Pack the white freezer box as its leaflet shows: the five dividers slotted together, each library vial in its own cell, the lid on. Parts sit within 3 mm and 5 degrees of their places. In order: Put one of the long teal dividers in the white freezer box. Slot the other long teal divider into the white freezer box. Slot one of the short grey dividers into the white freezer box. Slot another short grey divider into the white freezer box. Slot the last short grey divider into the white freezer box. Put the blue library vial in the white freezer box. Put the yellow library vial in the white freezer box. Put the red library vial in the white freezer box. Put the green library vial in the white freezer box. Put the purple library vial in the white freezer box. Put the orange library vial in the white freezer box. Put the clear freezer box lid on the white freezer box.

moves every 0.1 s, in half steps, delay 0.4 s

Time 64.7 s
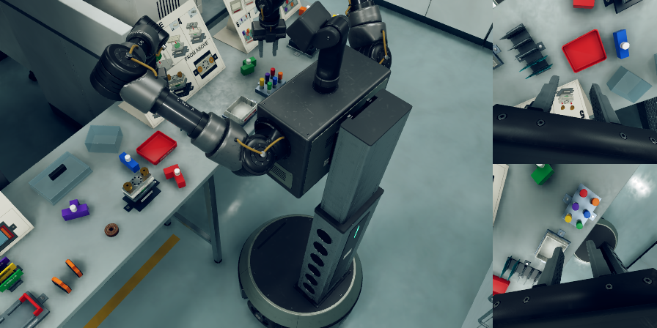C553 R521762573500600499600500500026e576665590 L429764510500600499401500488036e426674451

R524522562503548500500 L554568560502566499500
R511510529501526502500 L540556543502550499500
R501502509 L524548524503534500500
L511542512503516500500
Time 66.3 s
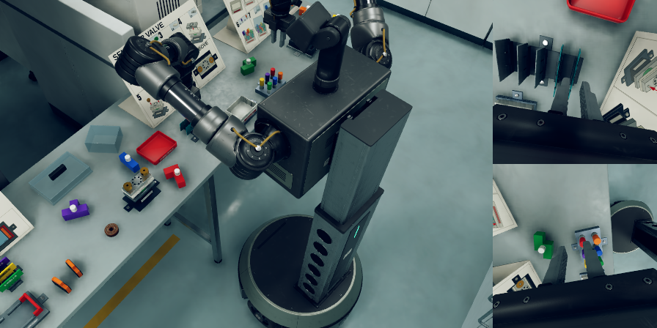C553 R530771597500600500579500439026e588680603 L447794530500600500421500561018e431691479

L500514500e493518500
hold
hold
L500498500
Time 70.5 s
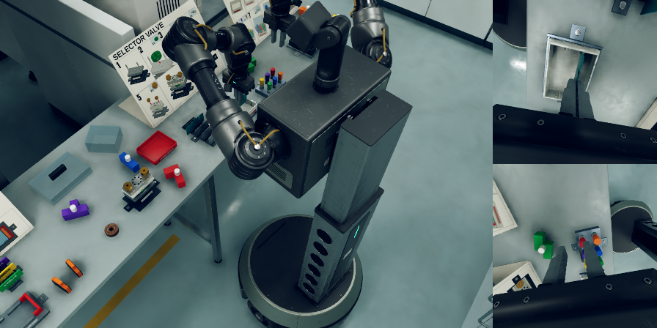C553 R530771597500600500579500439026e588680603 L493798546500600500421500561001e457697506

hold
hold
L500500500500500500517
hold
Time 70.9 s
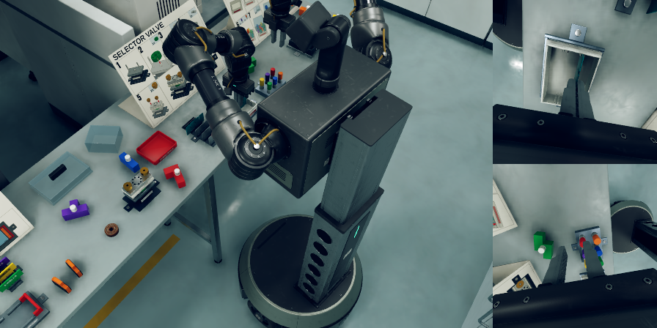C553 R530771597499600500579500439026e588680603 L493801546500600500421500561001e457699507

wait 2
L500488500
L500466500
L483454490
L452456473
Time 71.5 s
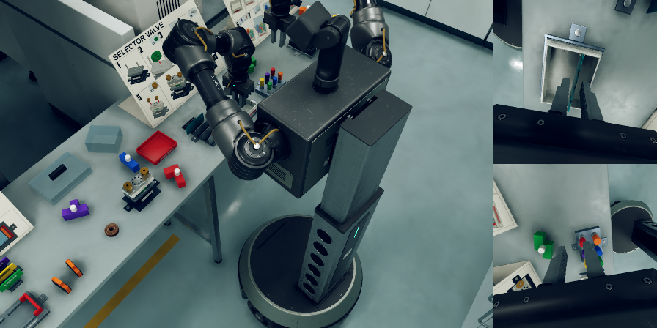C553 R530771597500600500579500439026e588680603 L493801546500600500421500561018e457699507

L421470458e441466444
L404486450
L397496448
L398500445
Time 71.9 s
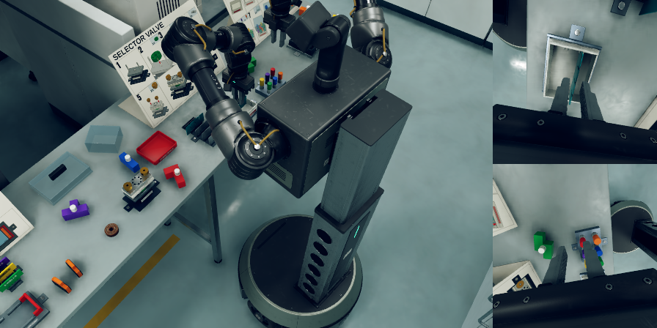C553 R530771597499600500579500439026e588680603 L491794545500600500421500561018e454693502

L402502447e439494431
L409502451
L427510463
L459526477
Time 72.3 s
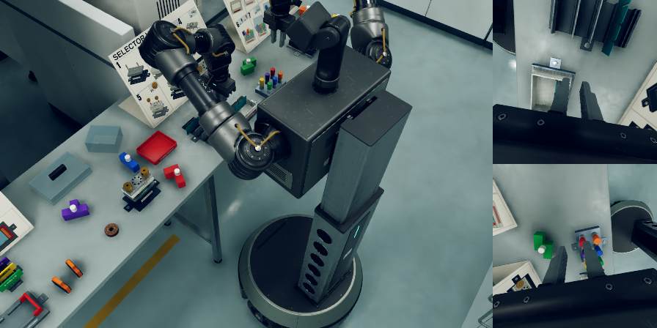C553 R530771597500600500579500439026e588680603 L474791536500600500421500561018e443690492

L484530492
L497516500
hold
hold
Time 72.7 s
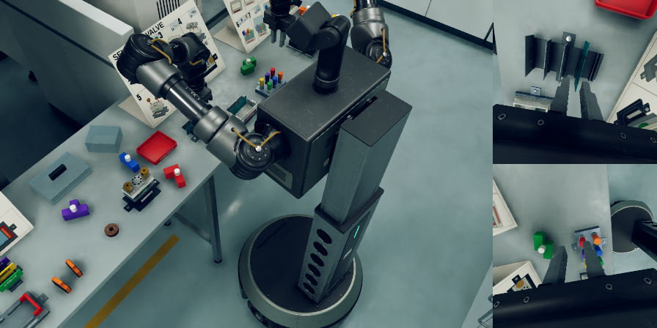C553 R530771597500600500579500439026e588680603 L455793526500600500421500561018e430691478

hold
L499512498
L500524500
L500530500
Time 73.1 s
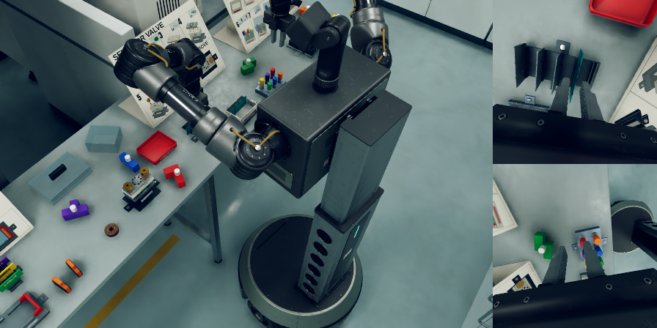C553 R530771597499600500579500439026e588680603 L454796525500600500421500561018e430693479

L500526500
hold
L500504500
hold
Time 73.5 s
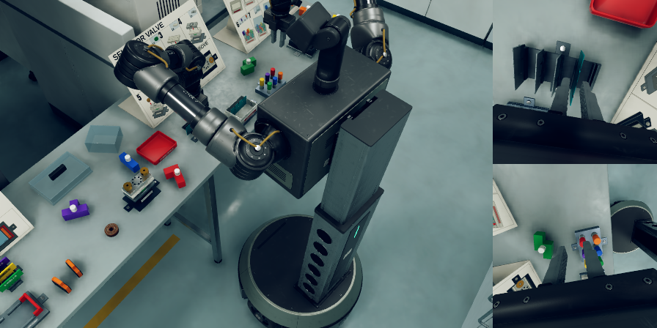C553 R530771597500600500579500439026e588680603 L454799525500600500421500561018e429696480

L500500500501500502482
hold
hold
hold
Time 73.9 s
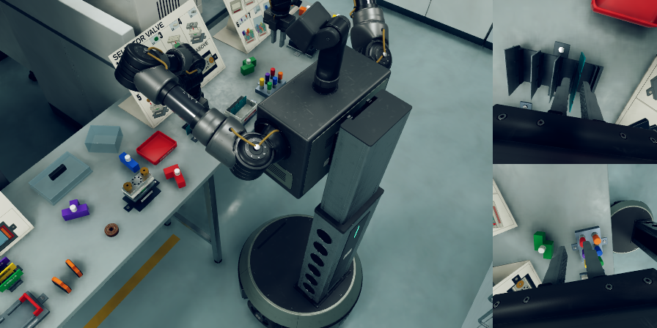C553 R530771597500600500579500439026e588680603 L454802525500600500421500561018e429697480

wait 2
L500482500
L500460500e508466490
L501432502e512446482
L511420502e515444482
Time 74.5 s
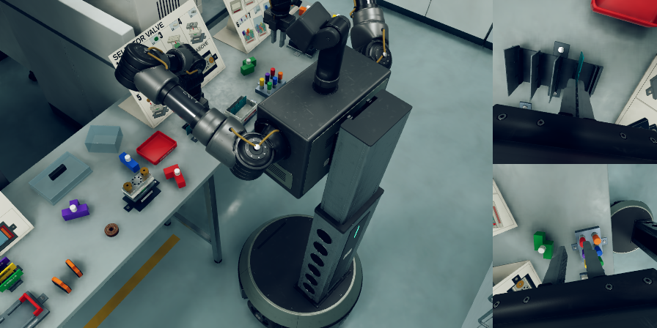C553 R530771597500600500579500439026e588680603 L454802525500600500421499561001e429697480

L539436514e526456506
L570466526499500498500e541476537
L591488536e552490556
L598496539
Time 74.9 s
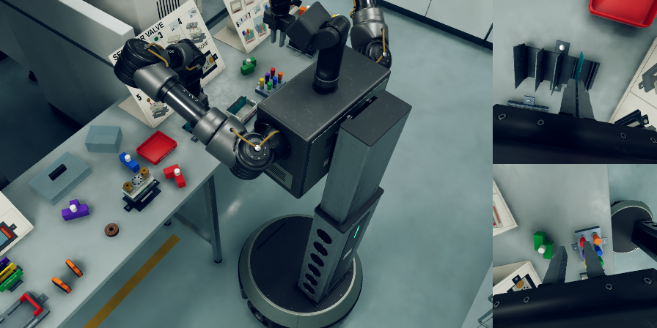C553 R530771597500600500579500439026e588680603 L454794525499600501421499561001e430691478

L598500539
L599500536
L599500536
L594502536e568504555
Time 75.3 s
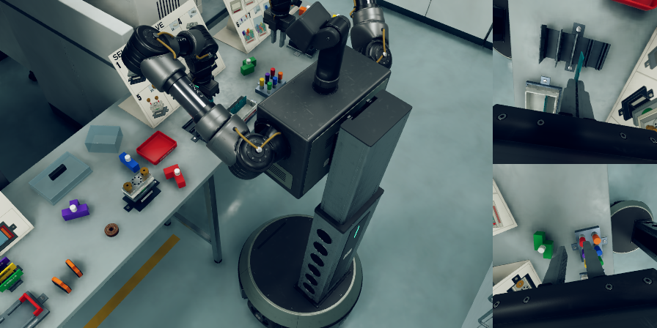C553 R530771597500600500579500439026e588680603 L468785531500600500421500561001e440685487

L575512530e559510546
L554524521
L526534509
L507534503
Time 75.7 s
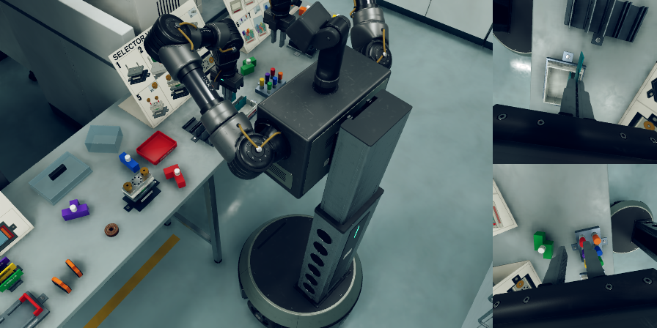C553 R530771597500600500579500439026e588680603 L488785538500600500421500561001e454686499

L499524498
hold
hold
hold
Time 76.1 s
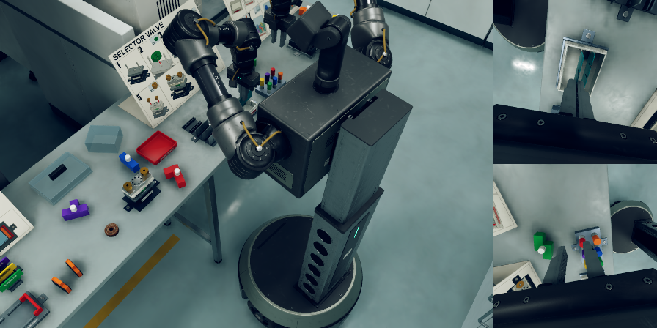C553 R530771597499600500579500439026e588680603 L498790542500600500421500561001e459691505

hold
L500508500
L500516500
L500522500
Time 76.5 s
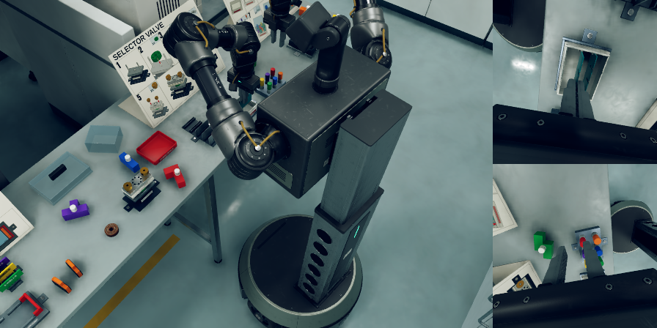C553 R530771597499600500579500439026e588680603 L498792542500600500421500561001e459692505

L500524500
L500524500
L500524500
L500518500
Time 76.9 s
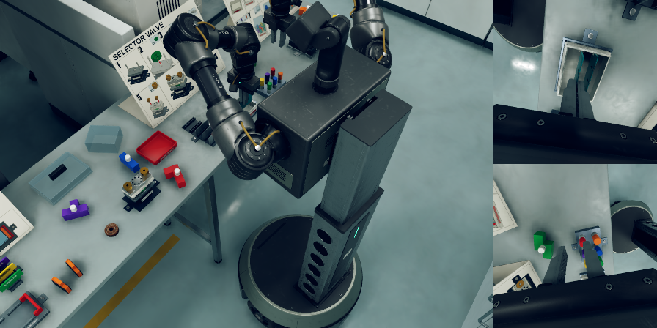C553 R530771597500600500579500439026e588680603 L498795542500600500421500561001e459694506

L500514500
hold
hold
hold
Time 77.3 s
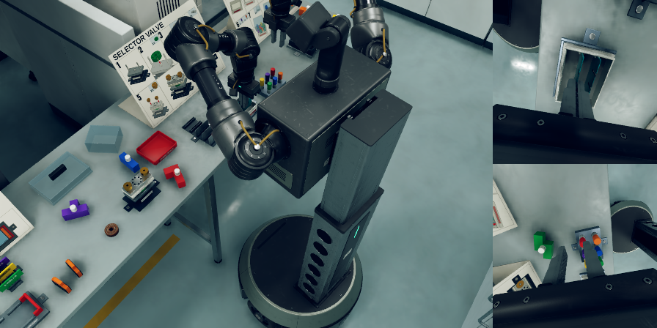C553 R530771597500600500579500439026e588680603 L498799542500600500421500561001e459697507

L502500499500500500517
hold
hold
hold
L499496498
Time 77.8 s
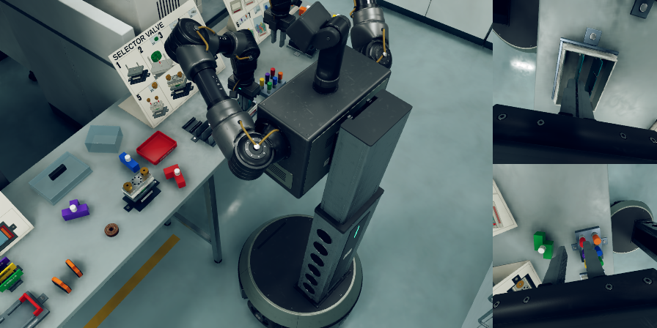C553 R530771597500600500579500439026e588680603 L498801542500600500421500561001e459698507

L499478498
L493458497e500464486
L468452483e478456469
L439460465e451462451
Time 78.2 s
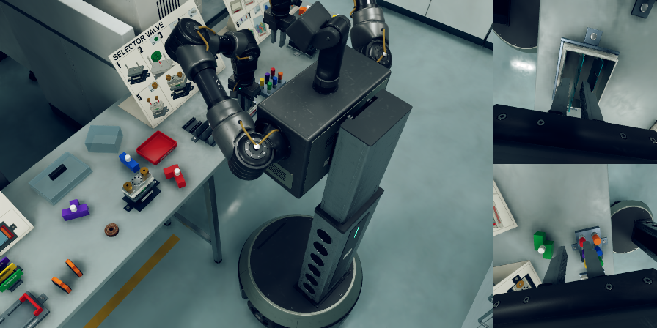C553 R530771597500600500579500439026e588680603 L498801542500600500421500561018e459698508

L414478451e429476440
L404492443e424486434
L400498441e423492429
L401500443e428496426
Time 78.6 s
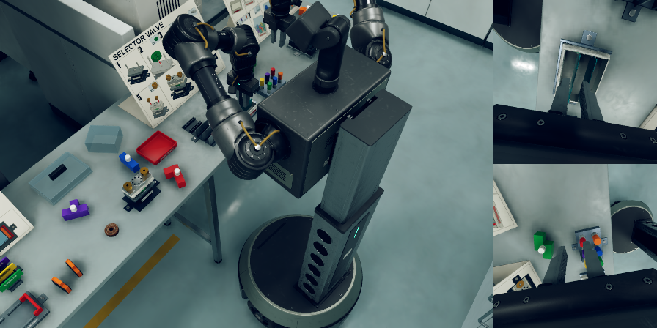C553 R530771597499600500579500439026e588680603 L496794541500600500421500561018e457692504

L409502447e438498429
L419506452e449502438
L447520466
L472530485
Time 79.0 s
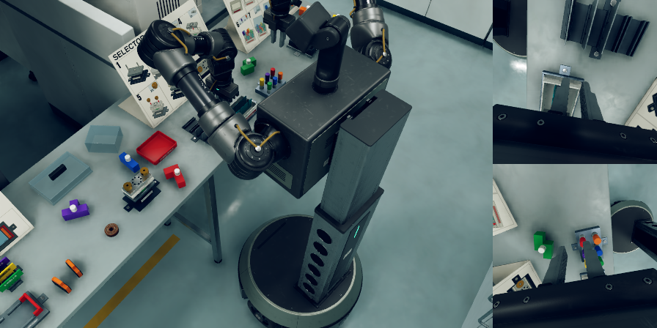C553 R530771597500600500579500439026e588680603 L474791529500600500421500561018e438688487

L492526496
hold
hold
hold
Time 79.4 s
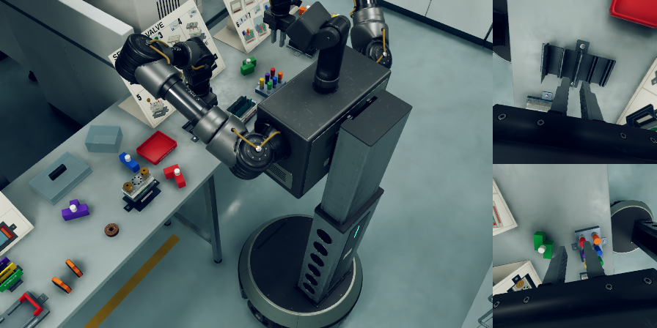C553 R530771597500600500579500439026e588680603 L461794520500600500421500561018e430691478

hold
L500510500
L501522502
L500526500
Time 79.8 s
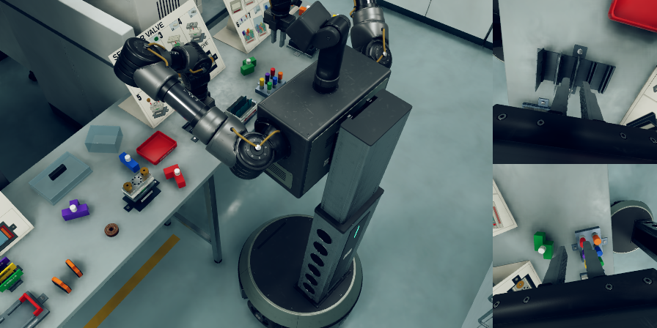C553 R530771597500600500579500439026e588680603 L460796520500600500421500561018e430692479

L500522500
hold
L502504499
hold
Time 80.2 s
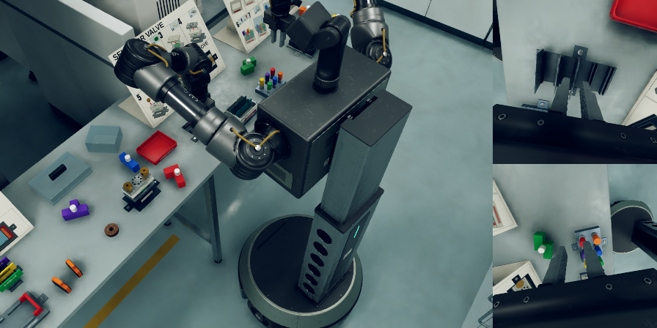C553 R530771597500600500579500439026e588680603 L460799520500600500421500561018e430695480

L500500500500500500482
hold
hold
hold
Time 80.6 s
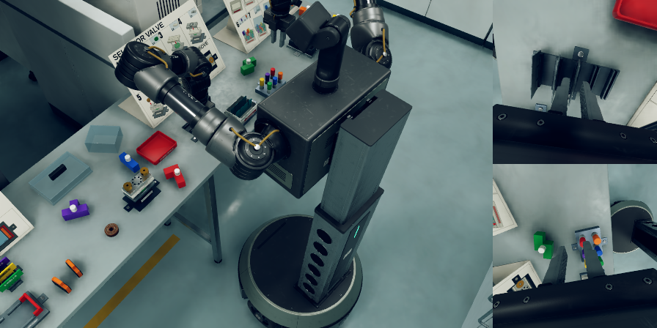C553 R530771597500600500579500439026e588680603 L460801520500600500421500561018e429696480

hold
hold
L500478500
L502452499
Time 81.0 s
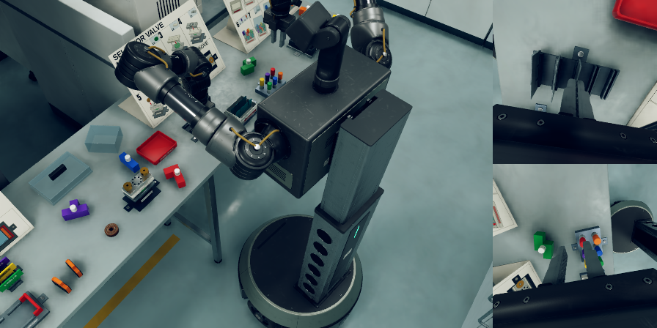C553 R530771597500600500579500439026e588680603 L460801520500600500421500561001e429696480

L505424504e516440481
L513416508500506500500
L533440523500534500500
L554474538500566500500
L569494552500584500500e558488562
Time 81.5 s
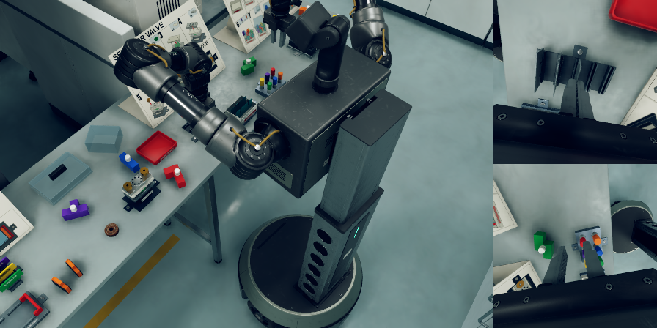C553 R530771597500600500579500439026e588680603 L460793520500600500421500561001e431689478

L574500556500588500500e568488565
L575500555500588500500
L577500553500588500500
L578498555500588500500
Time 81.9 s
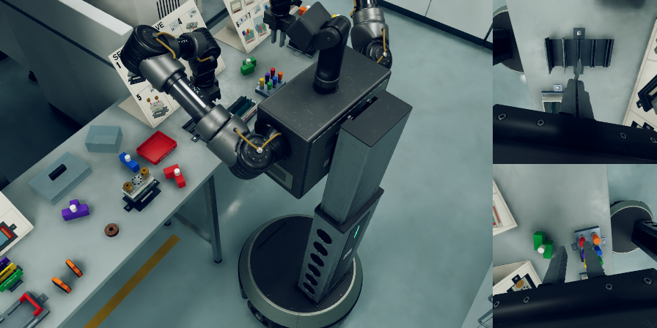C553 R530771597500600500579500439026e588680603 L470785527500600500450500586001e439683484

L575500555500586500500
L568500552500584500500e576492542
L561502545502578499500e571494535
L544512530502552499500
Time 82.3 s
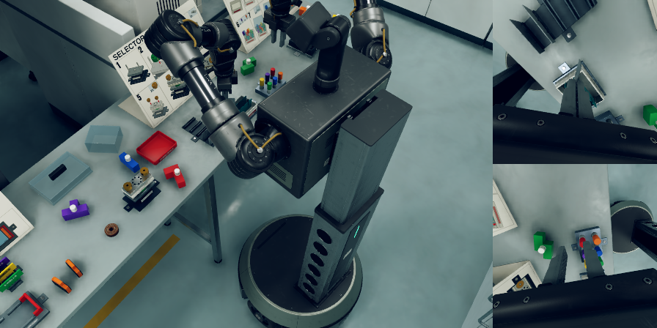C553 R530771597500600500579500439026e588680603 L484785537500600500502500600001e450682493

L524520517503524500500
L509518506
L501508502500502500500
hold
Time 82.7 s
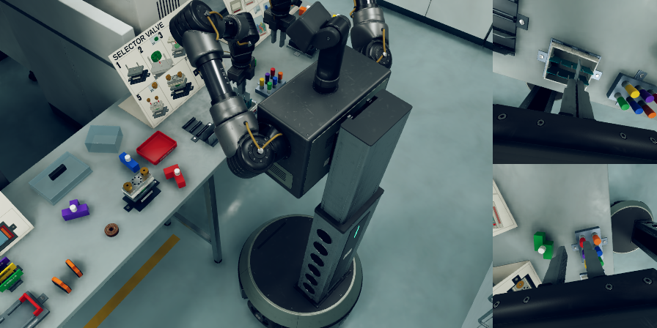C553 R530771597499600500579500439026e588680603 L498786548500600500558500581001e468681504

hold
hold
L502508499502500499500
L500518497
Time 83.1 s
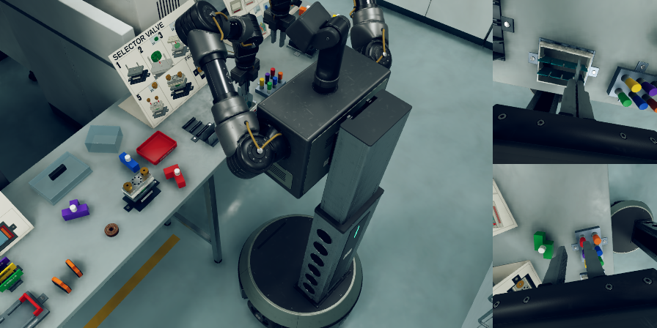C553 R530771597500600500579500439026e588680603 L499788549500600500561500579001e469683506

L499524498
L500526500e491528511
L500528500e488532511
L500528500e488534511
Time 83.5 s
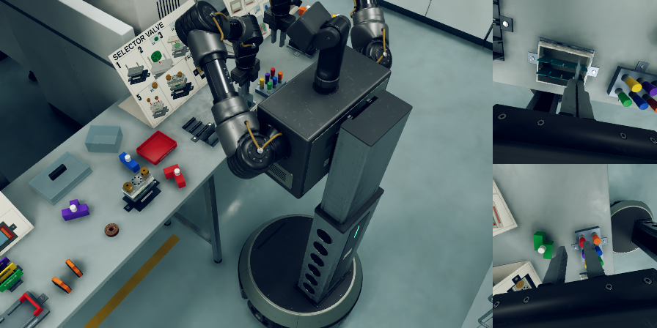C553 R530771597500600500579500439026e588680603 L499790549500600500561500579001e468684506

L499528498
L500526500
L500522500
L500516500e493520505
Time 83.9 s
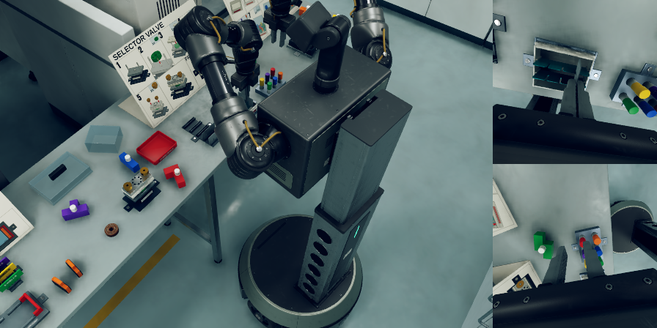C553 R530771597500600500579500439026e588680603 L499795549500600500561500579001e466690508

Le492518503
L500504500
hold
hold
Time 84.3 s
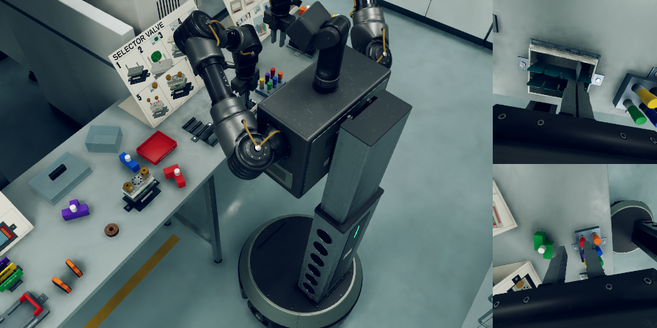C553 R530771597499600500579500439026e588680603 L499800549500600500561500579001e466694510

hold
hold
L500502500500498500517
hold
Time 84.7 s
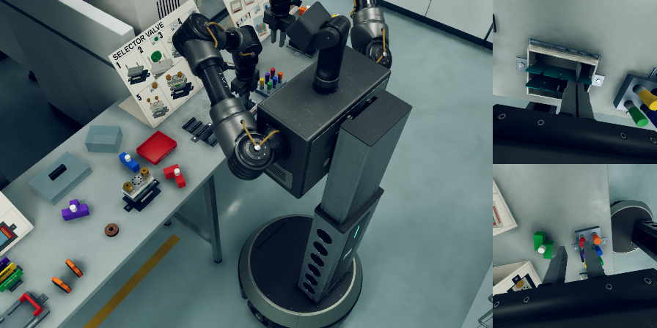C553 R530771597500600500579500439026e588680603 L499800549500600500561500579001e465696510

hold
hold
L499498498
L499484498
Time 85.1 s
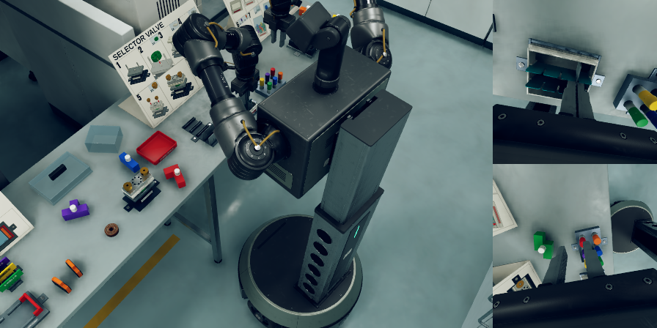C553 R530771597500600500579500439026e588680603 L499800549500600500560500580015e465696510

L499464498
L490454490500514500500
L478456476500532500500
L462470460500554500500
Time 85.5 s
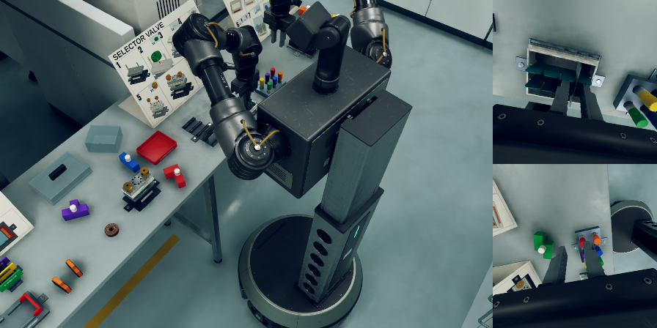C553 R530771597500600500579500439026e588680603 L499800549500600500560500580018e465695509

L449486448500570500500
L440496439500580500500e456466455
L438500436500584500500e457468452
L438500436500586500500e458472451
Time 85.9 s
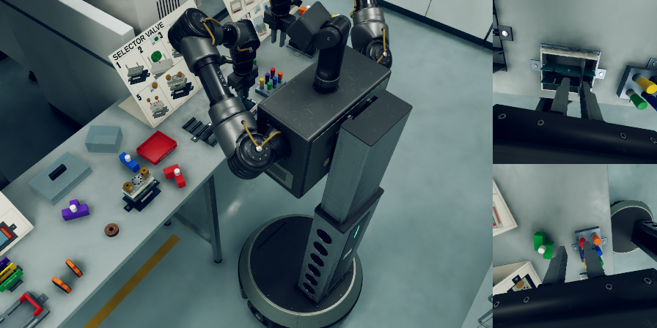C553 R530771597499600500579500439026e588680603 L495791544500600500576500565018e461687504

L439500438498584501500
L439500438498584501500
L440500439500584500500e444496444
L446502445500578500500e440508447
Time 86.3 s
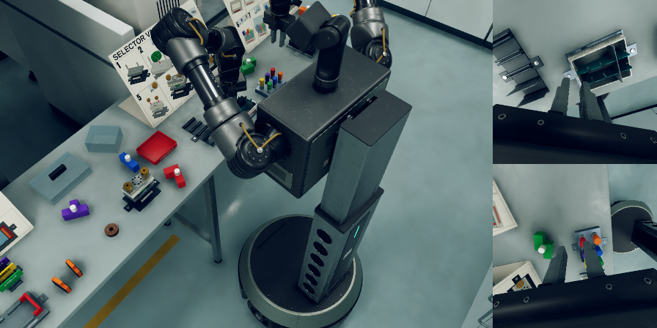C553 R530771597500600500579500439026e588680603 L483791532500600501599500513018e452681494

L455506453500566500500
L468516469498544501500e466520475
L485528486498520501500e469540495
L497528495
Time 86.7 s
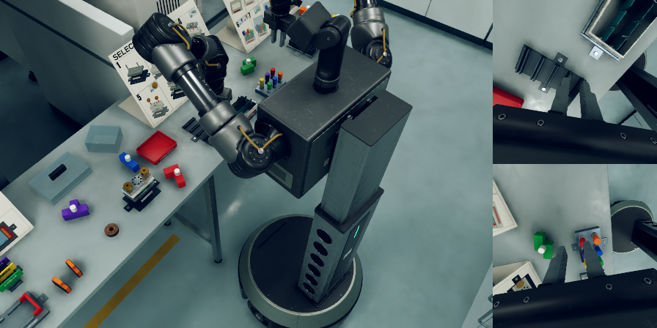C553 R530771597499600500579500439026e588680603 L471791520500600501590500456018e441680483

hold
hold
hold
hold
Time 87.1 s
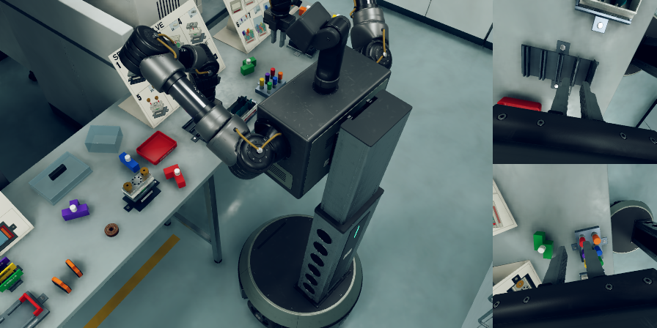C553 R530771597499600500579500439026e588680603 L467796515500600500579500439018e435686480

L500512500
L498522501
L499526498
L500522500
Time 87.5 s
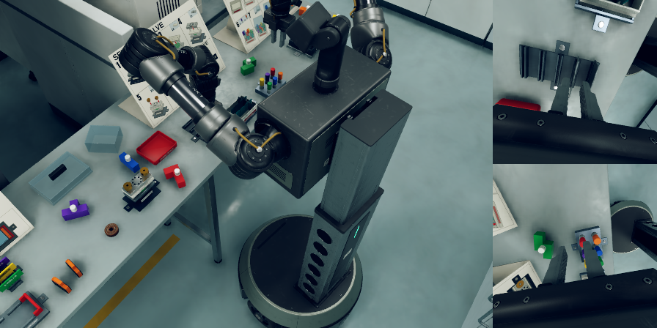C553 R530771597499600500579500439026e588680603 L467796515500600500579500439018e435686481

L502514499
hold
hold
hold
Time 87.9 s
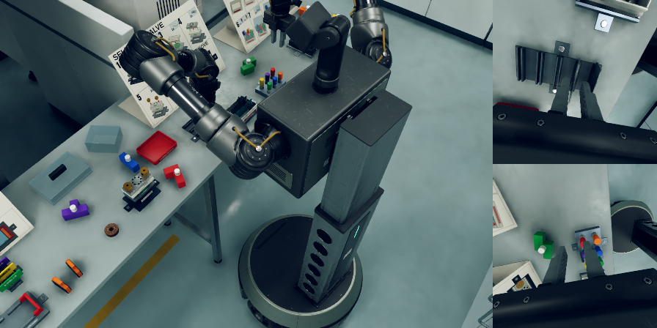C553 R530771597500600500579500439026e588680603 L466800515500600500579500439018e434690482

L500498500500500500482
hold
L500500500
hold
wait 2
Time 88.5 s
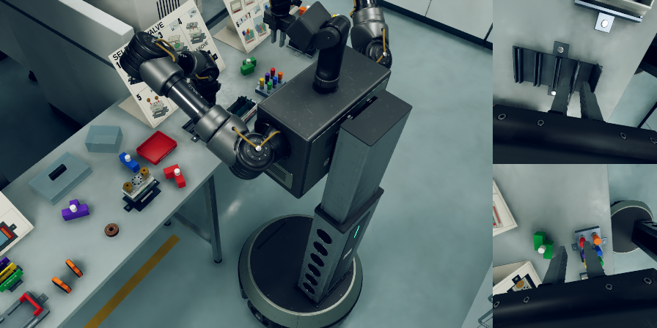C553 R530771597500600500579500439026e588680603 L467801515500600500579500439018e434690483

hold
hold
L500478500
L500454500
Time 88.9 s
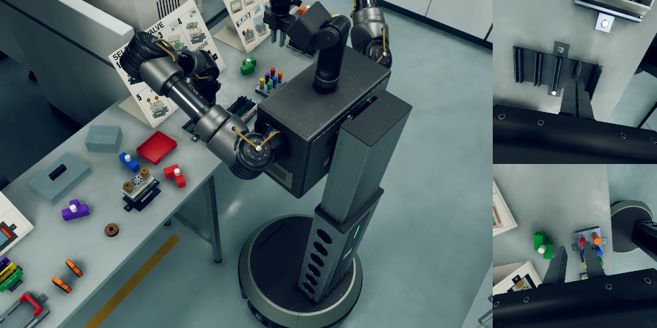C553 R530771597500600500579500439026e588680603 L466801515500600500579500439001e434690483

L505426504
L511416509500492500500
L524438524500464500500e528454498
L539472538500434500500e534484527
L550496550500416500500e539504548
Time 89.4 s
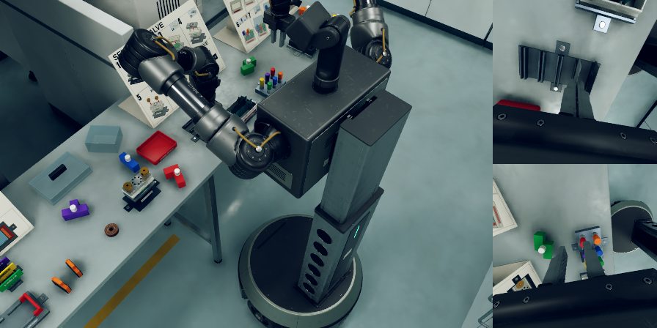C553 R530771597500600500579500439026e588680603 L467793515500600500579500439001e435684479

L556500556499412498500e541512554
L556500556500412500500
L557500553500412500500
L557500553500412500500
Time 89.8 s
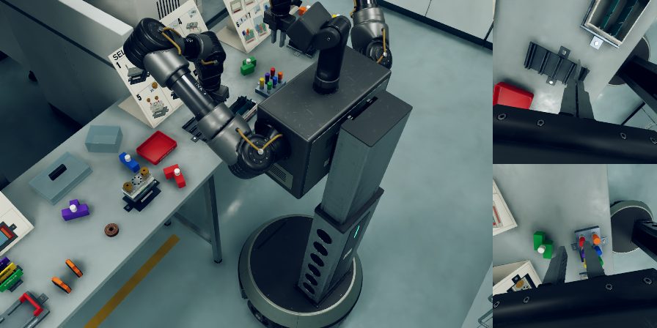C553 R530771597500600500579500439026e588680603 L474785522500600500597500475001e441679483

L555500554500412500500
L551502552502414499500
L544504545503422500500e538518537
L532512531501448502500
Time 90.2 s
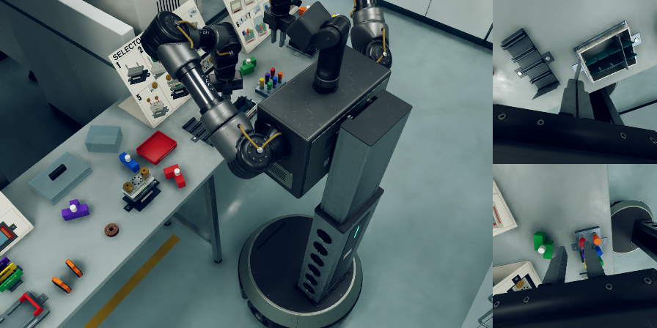C553 R530771597500600500579500439026e588680603 L485785534500600500593500536001e450683494

L520520518500476500500
L509518506
hold
hold
